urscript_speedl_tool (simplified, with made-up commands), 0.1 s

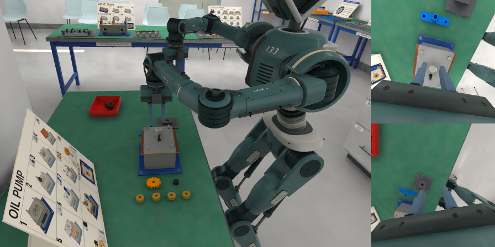R -32 416 1116, 0 100 0, 79 0 61, 40. L -87 477 818, 0 100 -1, 99 0 13, 32. Base. Camera 638, 2 52 85, 100 -4 0

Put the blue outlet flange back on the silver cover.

right: speedl(in_tool([0.000, 0.000, 0.000, 0.00, 0.00, 0.00]), a=5)
right: rq_move(162)
left: speedl(in_tool([0.186, -0.033, 0.138, 0.00, 0.00, 0.00]), a=5)
left: rq_move(181)
set_base([0.000, 0.000, 0.00])
